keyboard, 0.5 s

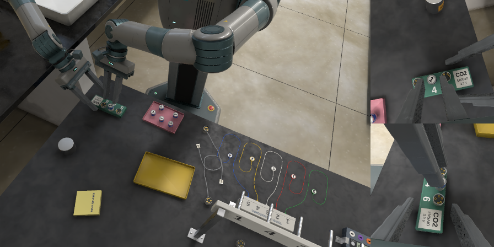R -240 842 599, 56 80 -23, -38 0 -93, 72. L -189 797 580, -17 93 -34, -89 0 45, 30. Base. Camera 874, 10 85 52, 99 -12 0

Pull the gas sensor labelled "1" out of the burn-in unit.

R> d2 f10 x48 L> d1 f25 s2
